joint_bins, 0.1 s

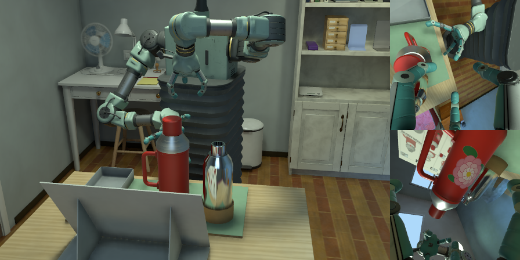R joints 31 27 -89 126 -33 -77 13, 423 35 186, 88 48 0, -48 88 0, 142, tips 0 -102 133, 88 51 134, -88 51 134. L joints 111 26 -97 86 -89 120 -131, 441 93 392, -37 -14 -92, -81 -43 40, 80, tips 0 48 147, 41 -24 146, -41 -24 147. Torso joints 440. Base. Camera 1710 600 778, -87 -33 -36, -35 94 -1

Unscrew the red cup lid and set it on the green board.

128 128 128 128 128 128 128 255 128 128 128 128 128 128 128 128 128 135 124 124 125 123 123 119 144 128 128 128 128 128 128 128 128 128 128 128 128 128
